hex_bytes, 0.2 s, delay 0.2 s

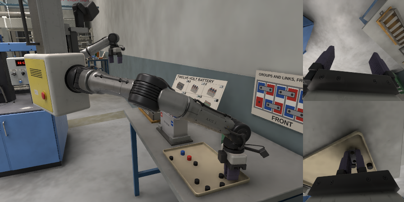R 277 457 611, 0 100 0, 4 0 -100, 16. L -281 110 1538, 0 100 0, 74 0 -68, 94. Base. Camera 477, -1 27 96, 100 3 0

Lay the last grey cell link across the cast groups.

7F37CB5AD7FE804836E98800800800800800800000800800800
